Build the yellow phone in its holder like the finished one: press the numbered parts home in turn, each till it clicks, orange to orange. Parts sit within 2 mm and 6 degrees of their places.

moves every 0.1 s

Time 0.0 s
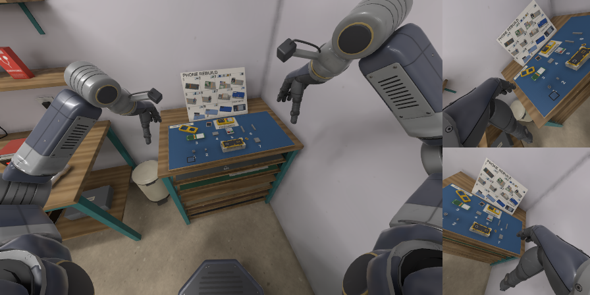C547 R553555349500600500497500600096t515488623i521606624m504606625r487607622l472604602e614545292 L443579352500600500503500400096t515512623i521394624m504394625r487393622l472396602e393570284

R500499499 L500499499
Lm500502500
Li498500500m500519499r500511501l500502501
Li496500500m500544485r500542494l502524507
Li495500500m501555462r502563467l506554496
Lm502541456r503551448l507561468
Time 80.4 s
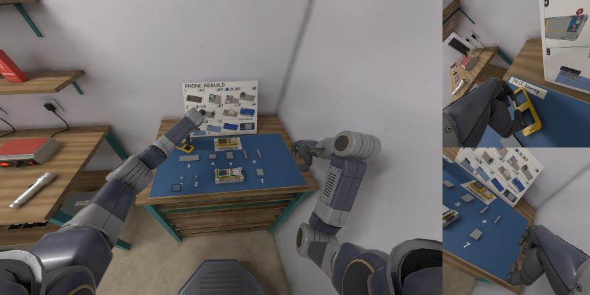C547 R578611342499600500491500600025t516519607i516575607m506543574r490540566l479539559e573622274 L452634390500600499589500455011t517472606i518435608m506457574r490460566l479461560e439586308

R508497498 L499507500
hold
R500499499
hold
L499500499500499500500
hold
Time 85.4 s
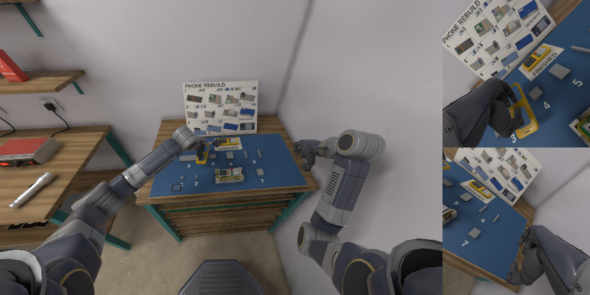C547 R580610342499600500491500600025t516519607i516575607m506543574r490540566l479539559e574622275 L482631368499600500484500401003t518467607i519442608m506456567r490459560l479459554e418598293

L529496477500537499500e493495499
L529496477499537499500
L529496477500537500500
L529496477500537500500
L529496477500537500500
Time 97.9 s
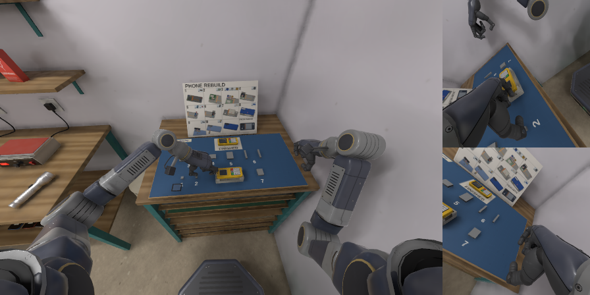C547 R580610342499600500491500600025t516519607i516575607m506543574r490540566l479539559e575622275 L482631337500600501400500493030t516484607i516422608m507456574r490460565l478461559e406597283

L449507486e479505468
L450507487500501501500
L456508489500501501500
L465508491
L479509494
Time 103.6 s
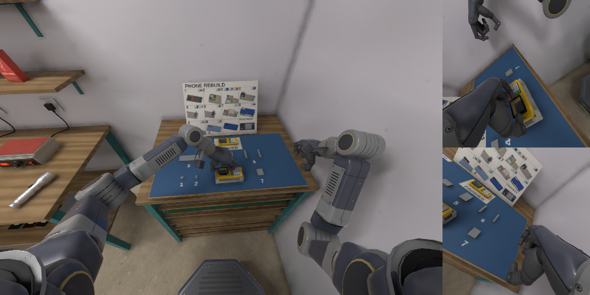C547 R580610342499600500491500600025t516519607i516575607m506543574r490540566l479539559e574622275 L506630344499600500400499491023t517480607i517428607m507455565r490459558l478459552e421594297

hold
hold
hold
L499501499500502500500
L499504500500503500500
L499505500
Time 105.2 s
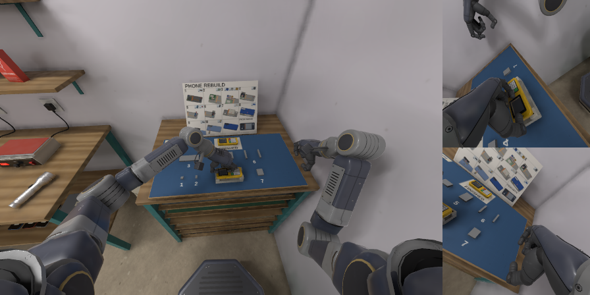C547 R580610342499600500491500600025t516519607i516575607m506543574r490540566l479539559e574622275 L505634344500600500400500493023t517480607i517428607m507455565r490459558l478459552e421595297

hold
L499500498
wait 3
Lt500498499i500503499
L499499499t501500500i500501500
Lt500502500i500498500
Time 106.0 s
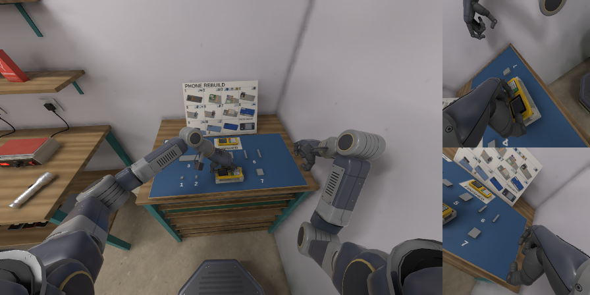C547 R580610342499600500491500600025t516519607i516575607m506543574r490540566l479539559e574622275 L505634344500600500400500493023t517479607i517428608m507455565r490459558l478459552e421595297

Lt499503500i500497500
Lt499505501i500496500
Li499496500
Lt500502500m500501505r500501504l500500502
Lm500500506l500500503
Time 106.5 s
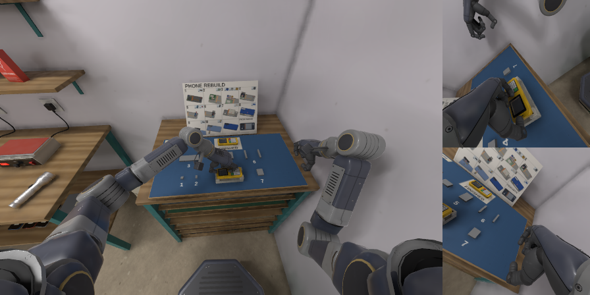C547 R580610342499600500491500600025t516519607i516575607m506543574r490540566l479539559e574622275 L505634344499600500400499493030t516484607i516423607m507456567r490459560l478459553e421595297

L500498499m500500506l500502505
L500496499m500500505r500500502l500501503
L500495499r500500502
L500494499r500500502l501500502
L500495499r500500502
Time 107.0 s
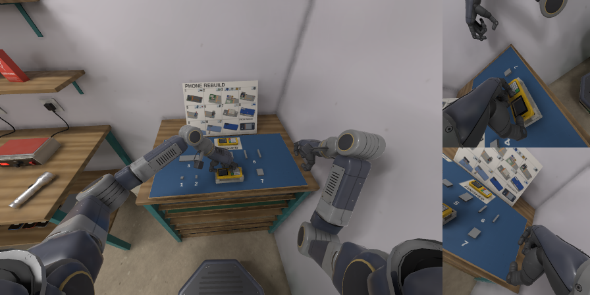C547 R580610342499600500491500600025t516519607i516575607m506543574r490540566l479539559e574622275 L505632344500600500400500493030t516484607i516422607m507456573r490460564l478460558e421594297

Lr500500502
Lm500500501r500500502
L499499499l500501501
hold
Lt501492499i501508500
L500500499t501488499i501512500
L500501499i501512500
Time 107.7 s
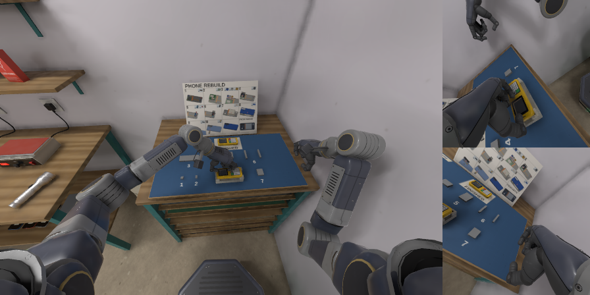C547 R580610342499600500491500600025t516519607i516575607m506543574r490540566l479539559e574622275 L505631344500600500400500493020t517478606i517429608m507456574r490460566l478461560e421594297

L500502499t501492500i501505500
Li501505500
L500501499t500497500e499498501
L500502499t499505500i500502500
Lt500501499i501505499m500500498r500500498l501499498
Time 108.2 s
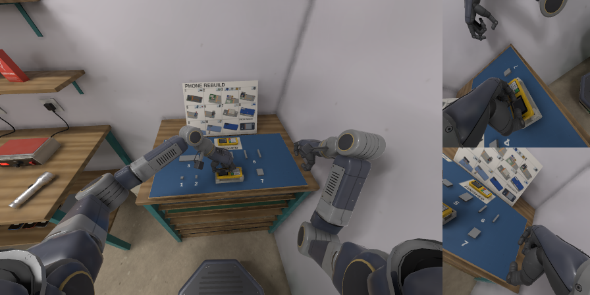C547 R580610342499600500491500600025t516519607i516575607m506543574r490540566l479539559e574622275 L505632344499600500400499493008t517470606i518438608m507456574r490460566l478461560e421594297

L499502499t500498500i500501500m499500500r500500501l501500500
L499503499r500500501
L499506499t500501500i499499500m500500501r500500501l500500501
L500509499t500499499i500502499m500500499r500500499l500500499
L499513499t501496499i501504499m500500497r500500497l500500497
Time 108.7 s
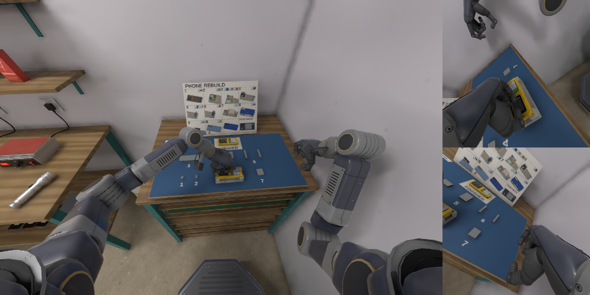C547 R580610342500600500491500600025t516519607i516575607m506543574r490540566l479539559e574622275 L506634345500600500400500493007t517470605i518440606m506456574r490460566l479461559e421595297

L499516499t501494499i501504499
L498519499t501496500m500500497r500500497l501500497
L498520499m500500497r500500497
L497520498i500503502m500500497l501499498
Lt500501503m500500497r500500497l500500498
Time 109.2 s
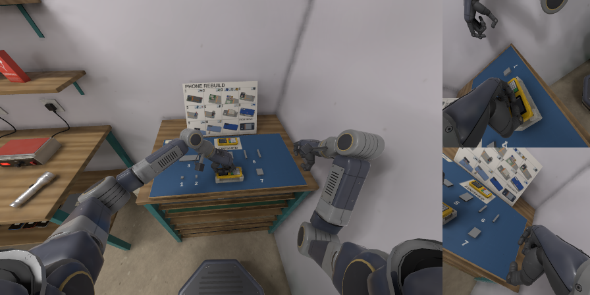C546 R580610342499600500491500600025t516519607i516575607m506543574r490540566l479539559e574622276 L506635346502600501400502492000t517463601i519442602m506456568r490460561l479460555e421596298

L496519498
Lm500500497r500499497l500500498
hold
L496513498t500504505i499500504r500500499
L496502498t499511508i498491507m500500503r500500502l501500502
L491488497500497502500t498518509i497480509m500501507r500501504l500501503e491494499
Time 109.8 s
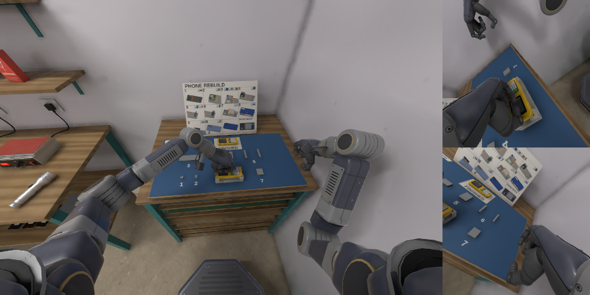C547 R580610342499600500491500600025t516519607i516575607m506543574r490540566l479539559e574621275 L505634345500600500400500492006t517468606i518439607m506456567r490460559l479461554e421595297

L483474495500490500500t496522508i496476508m500500505l500501506e482491495
L472469491500480500500t498516504m500500506l500500505
L460475488500470500500r500500502
L453482487500464500500t501503500r500500502
L450485487500462500500r500500502
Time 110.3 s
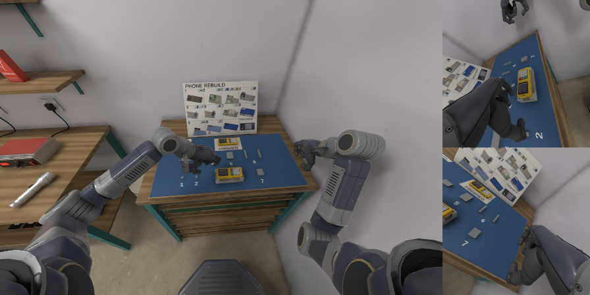C547 R580610342499600500491500600025t516519607i516575607m506543574r490540566l479539559e575622275 L486621340500600500416500445036t515488612i515418612m506457574r490460564l479461559e406596285

L450486487500462500500r500500502
L450486487500461500500e480505467
L450486487499461501500r500499502
L450486487499462501500
L453487488499464500500
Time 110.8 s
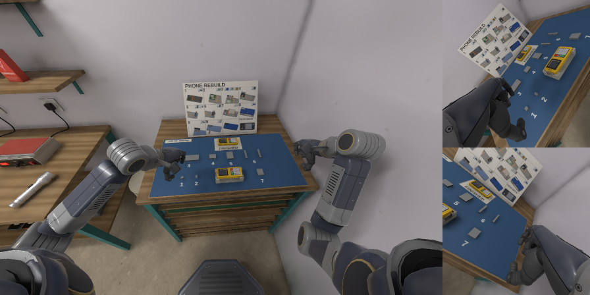C547 R580610342499600500491500600025t516519607i516575607m506543574r490540566l479539559e575621275 L459613333501600501474501403036t515488611i515418612m506457574r490460566l479461559e397599267

L458488489499467501500
L467491492499474501500
L478494494499483501500
L488497497499491501500e497496500
hold
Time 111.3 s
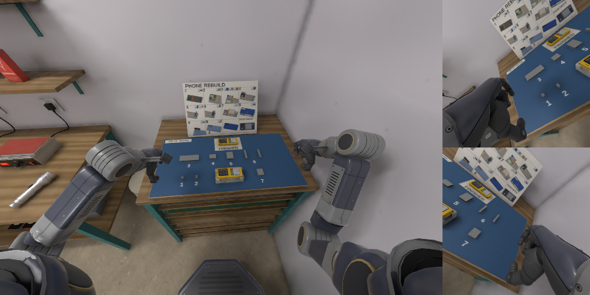C547 R580610342500600500491500600025t516519607i516575607m506543574r490540566l479539559e575622275 L446610329500600500510500400036t515488611i515418612m506457574r490459566l479461559e395600262

L499500499
hold
L501499499500500500500
hold
L500500499
hold
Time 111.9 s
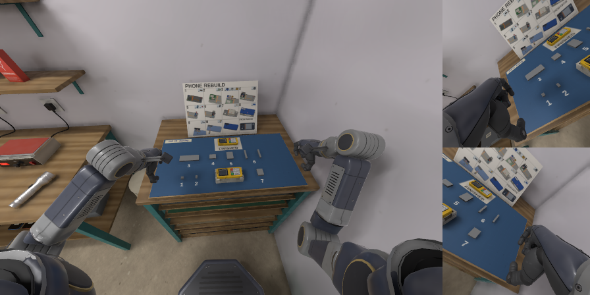C547 R580610342500600500491500600025t516519607i516575607m506543574r490540566l479539559e575622275 L446610329500600500509500400036t515488611i515418612m506457574r490459566l479461559e395599262

hold
hold
hold
hold
hold
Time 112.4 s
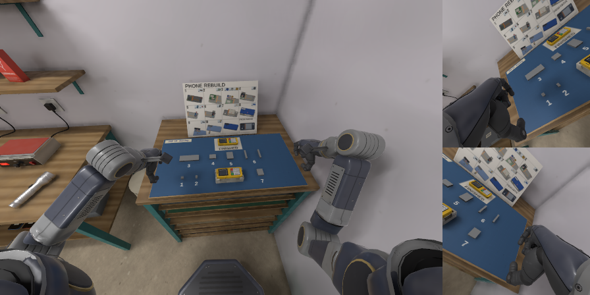C547 R580610342500600500491500600025t516519607i516575607m506543574r490540566l479539559e575622275 L446610329500600500509500400036t515488611i515418612m506457574r490459566l479461559e395599262

hold
hold
hold
hold
hold
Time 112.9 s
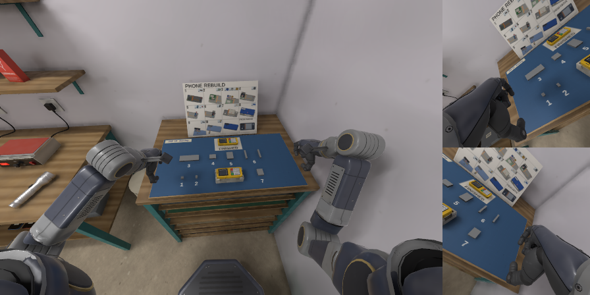C547 R580610342500600500491500600025t516519607i516575607m506543574r490540566l479539559e575622275 L446610329500600500509500400036t515488611i515418612m506457574r490459566l479461559e395599262

done
